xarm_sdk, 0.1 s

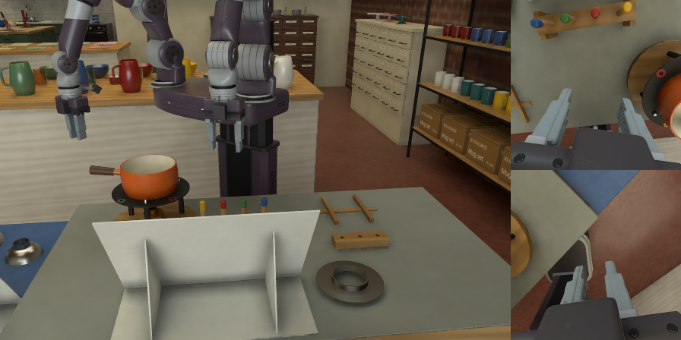R 387 -267 238, -1 0 -100, 10 -99 0, 25. L 318 282 290, -1 0 -100, 38 -93 0, 60. Base. Camera 1108 936 645, -75 -54 -38, -58 82 -1
right.set_servo_cartesian([386.8, -266.9, 238.0, -179.9, 0.3, 5.9])
right.set_gripper_position(227)
left.set_servo_cartesian([318.1, 281.5, 290.2, -179.7, 0.3, 22.2])
left.set_gripper_position(542)
base.move(0.0, 0.0, 0.0)

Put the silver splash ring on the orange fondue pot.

right.set_servo_cartesian([387.2, -266.5, 237.9, -180.0, 0.3, 5.9])
left.set_servo_cartesian([318.1, 288.5, 287.6, -179.7, 0.4, 22.0])
